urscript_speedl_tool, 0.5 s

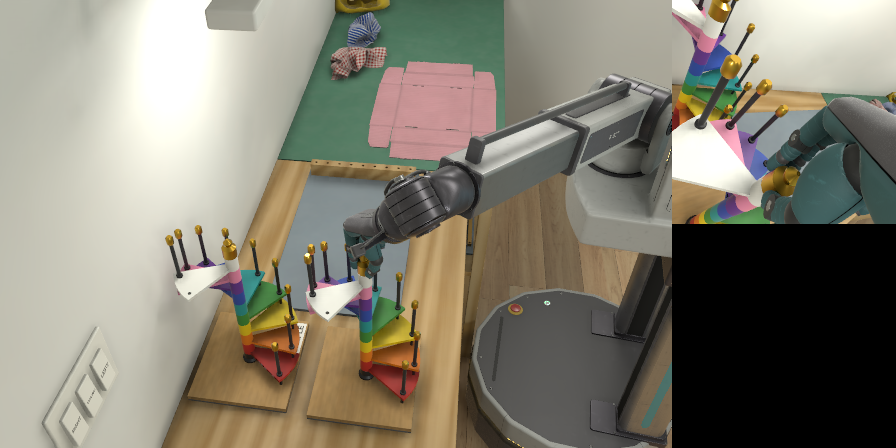R 13 818 805, -1 100 0, -52 0 85, 17, tips 14 29 122, 24 59 122, 6 63 123, -8 28 65, -17 30 57. Base. Camera 1966, -3 67 74, 100 4 0

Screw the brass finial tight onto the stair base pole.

speedl(in_tool([-0.002, -0.003, 0.001, 0.01, -0.01, -1.00]), a=5)
rq_move(200)
set_thumb([-0.004, -0.026, 0.006])
set_index([0.002, 0.013, 0.002])
set_middle([0.001, 0.013, 0.004])
set_ring([0.000, 0.000, 0.001])
set_little([0.000, 0.000, 0.000])
set_base([0.000, 0.000, 0.000])
